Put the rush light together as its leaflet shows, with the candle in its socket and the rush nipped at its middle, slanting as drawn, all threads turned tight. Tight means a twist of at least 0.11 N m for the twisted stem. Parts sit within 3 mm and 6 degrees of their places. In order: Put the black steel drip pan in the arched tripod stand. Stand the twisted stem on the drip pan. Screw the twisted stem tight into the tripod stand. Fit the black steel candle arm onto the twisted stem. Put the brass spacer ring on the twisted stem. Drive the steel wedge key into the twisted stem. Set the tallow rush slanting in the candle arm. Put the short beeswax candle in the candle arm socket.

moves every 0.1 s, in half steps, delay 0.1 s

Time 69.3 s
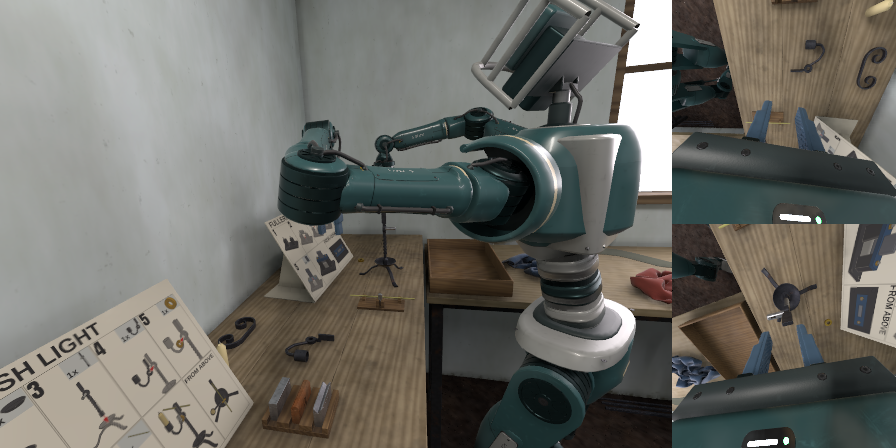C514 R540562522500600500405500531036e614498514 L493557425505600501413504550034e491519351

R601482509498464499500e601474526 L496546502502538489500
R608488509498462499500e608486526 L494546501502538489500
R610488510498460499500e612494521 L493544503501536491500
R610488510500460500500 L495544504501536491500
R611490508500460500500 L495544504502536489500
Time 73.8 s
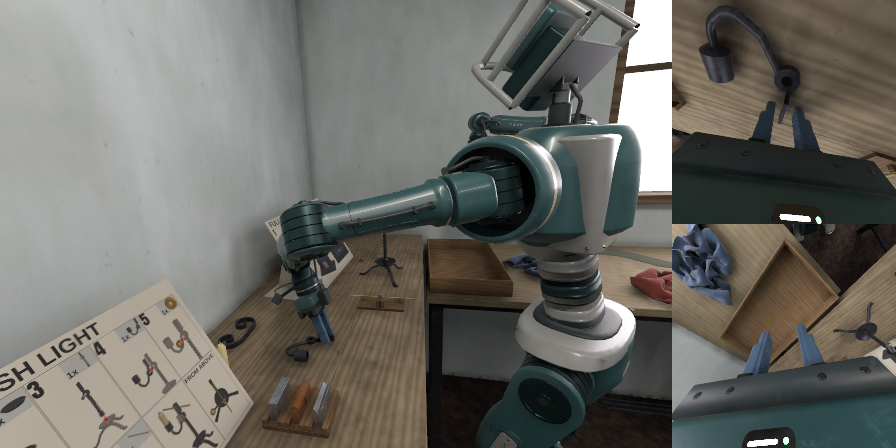C514 R621551529500600500423500437036e693510515 L487626427531593479525513596021e486540374

hold
hold
hold
hold
R496500499500496500506 L500494500
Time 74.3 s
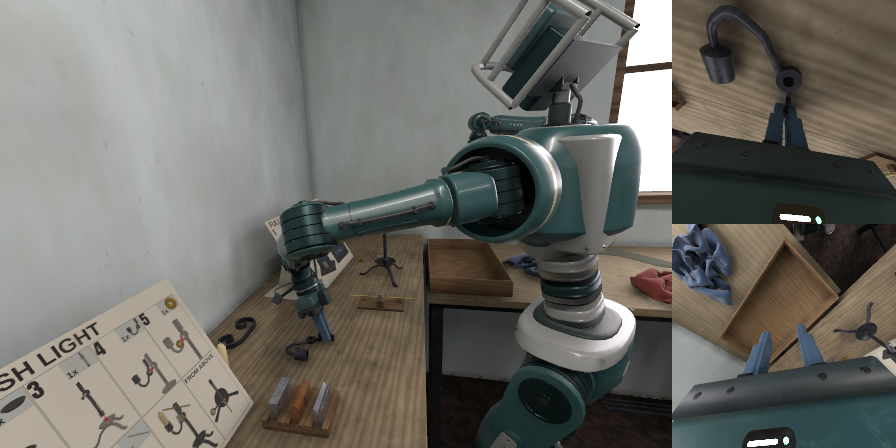C514 R621551529500600500423500437036e693510515 L487626427531593480525513596006e486540374

R492500497500490500500 L500482500
R487498494500480500500 L499460502
R484496491500470500500 L502440501
R480496491500466500500 L504422505501500496500e499466484
R476496489500464500500 L511414512498498492500
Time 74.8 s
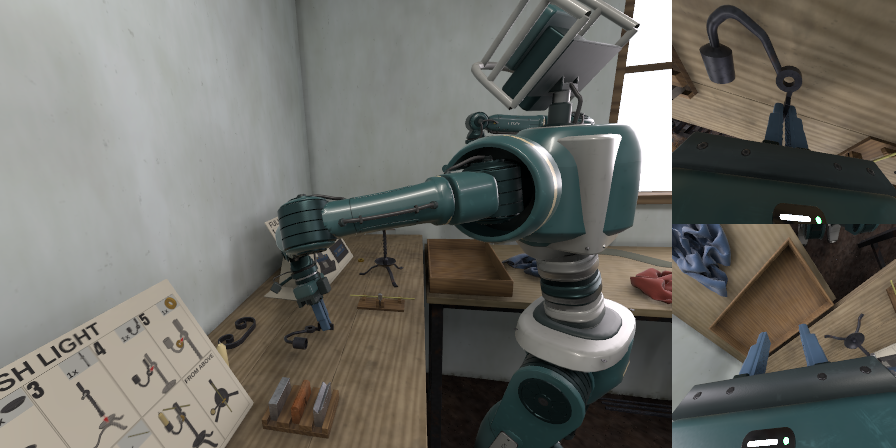C514 R618551528500600500432500426042e691508516 L487619427531593480525513596006e486537371

R475496487500462500500 L525420524499496484500
R476496489499460502500 L540432537500496476500
R476496489499462502500 L551442550500494468500
R476496489500462500500 L557448558498492464500
R476496489500462500500e479482505 L559452560499490463500
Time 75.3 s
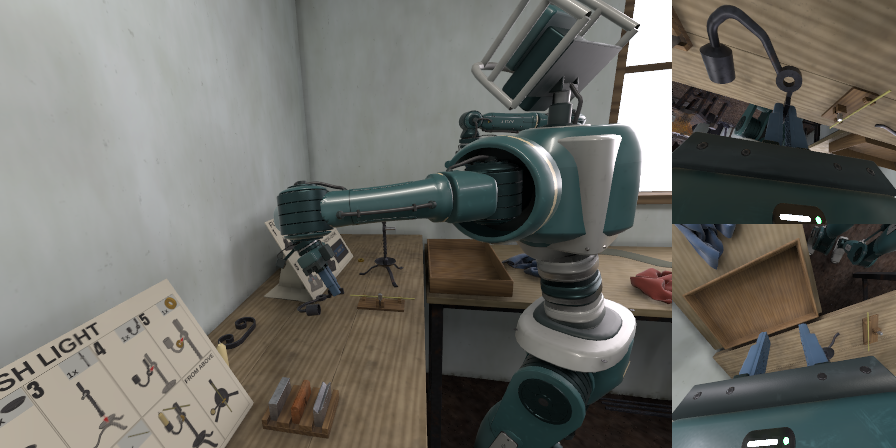C514 R611549525500600500466500406042e686505518 L496598436551584481523508597006e485532374

R475496487500462500500 L559452560500490461500
R475494487500462500500 L559452560500490461500
R476496489499462502500 L559452560499490463500
R476496489499462502500 L557450561499490463500e505512545
R477496487500462500500 L557448561499492463500e507510546
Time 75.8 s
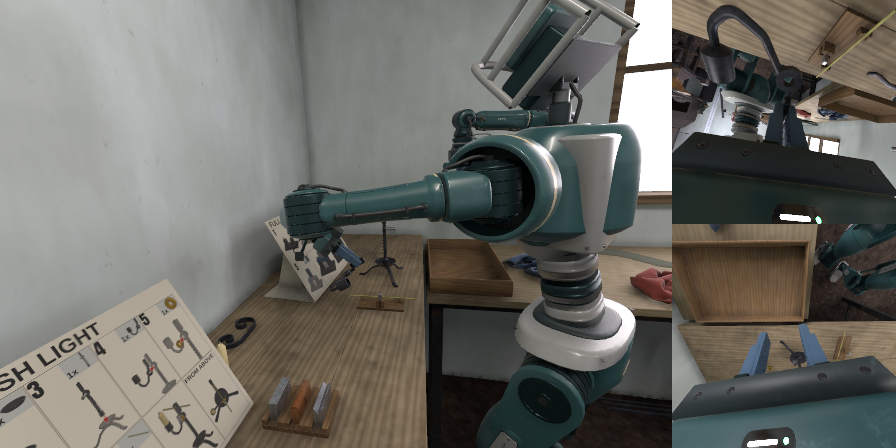C514 R605548521500600500501500400042e679501520 L512585452578561486516502599006e485535387

R477496484500462500500 L557448561500490461500e507512546
R478496483500462500500 L556450560502490462500e509520540
R479494481499462502500 L556448560500490464500e511522537
R481496482499462502500 L556448560499490463500e513522538
R481496482500462500500 L553448561500490461500
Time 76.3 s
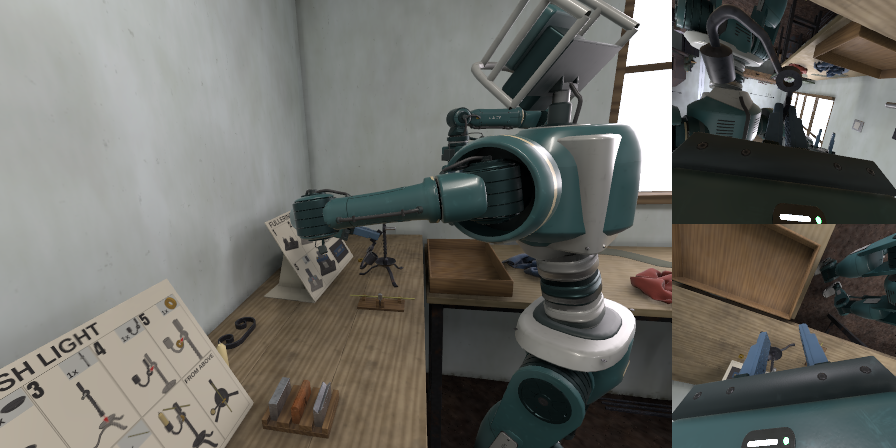C514 R599547517500600500536500407042e674499521 L528570469595530493508498600006e488539398

R479496481500462500500 L553448561500490461500
R479496481500462500500e477488501 L551448560499490463500
R479496481500462500500e480488501 L553448561499490463500
R481494482500462500500e477492501 L552448562499490463500
R479496481500460500500e478496504 L550450561499490463500
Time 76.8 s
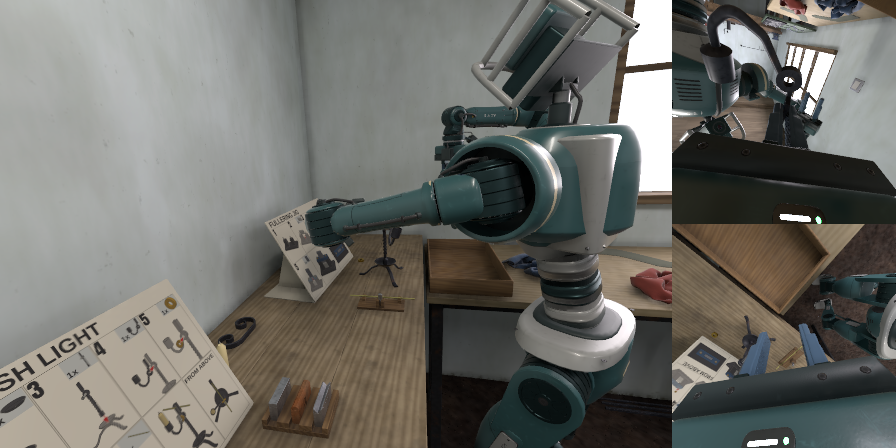C514 R593546512500600500567500426042e668497522 L542556485600495502498498600006e493546409

R479496481500460500500e476496503 L546450556500490464500
R479496481499462502500e477494501 L541456550500492468500
R481496482499462502500 L530468538500494476500
R481496482500462500500 L519480522499496484500
R479496481500462500500 L508490510
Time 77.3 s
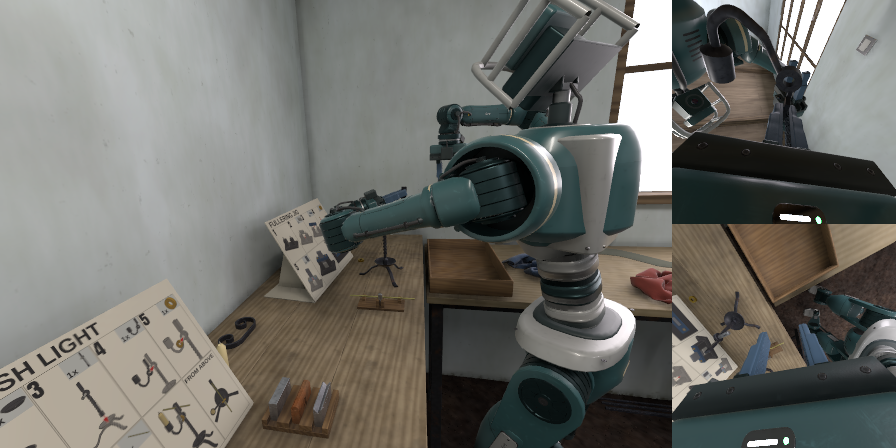C514 R588545507500600500589500455042e662496522 L552545498594467508491499600006e499553418

R479494481500462500500
R482496480500462500500
R482496480500462500500
R481496482500462500500
R481496482498462499500e477494499
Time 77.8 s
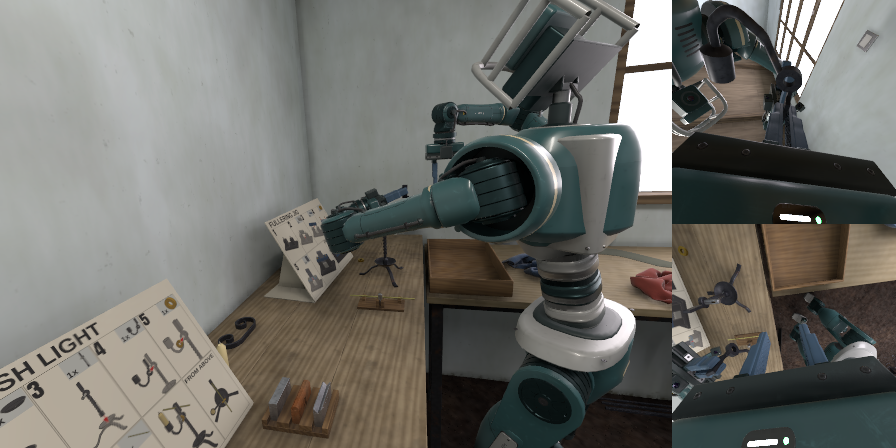C514 R582544502500600500599500489042e655495523 L553545498594466509490500600006e500554419

R481496482498462499500
R481494482500462500500
R482496480500462500500
R482496480499462502500
R481496482499462502500
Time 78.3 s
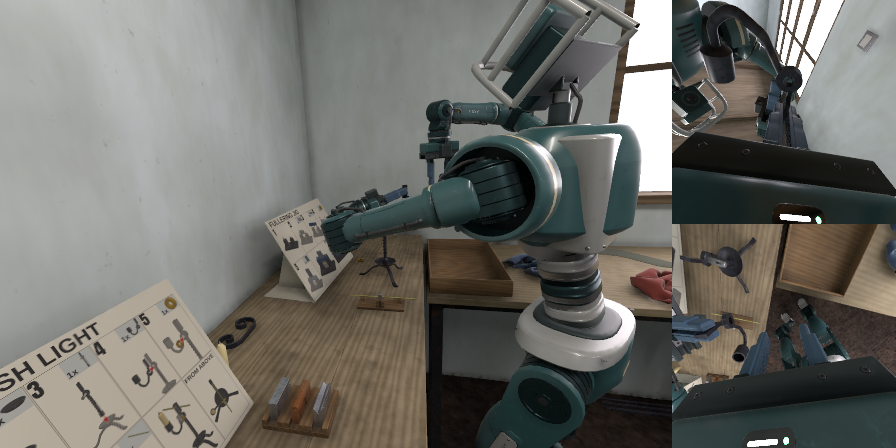C514 R577542497500600500597500525042e648495523 L553545498594466509490500600006e500554419

R481496482500462500500
R481496482500462500500
R481496482500462500500e476496496
R481496482500462500500e476494493
R481494482500462500500
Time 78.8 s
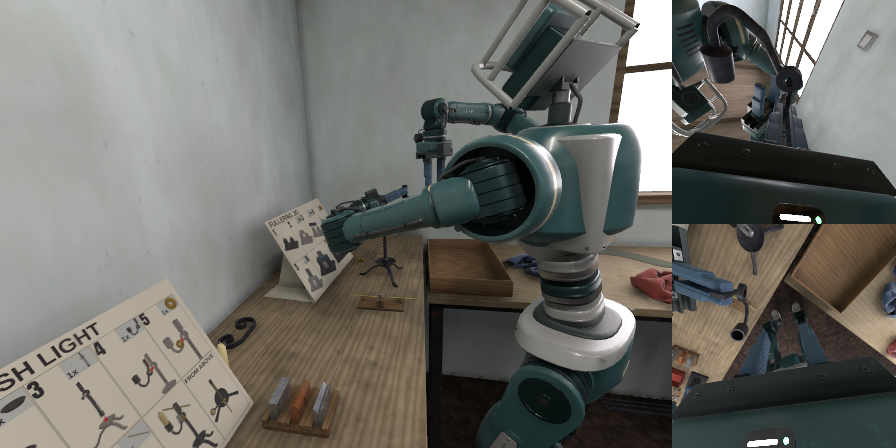C514 R572541492500600500582500558042e641495522 L553545498594466509490500600006e500554419

R480496484500462500500
R479496485500462500500
R480496484500462500500
R478496483500462500500
R478496483499462502500
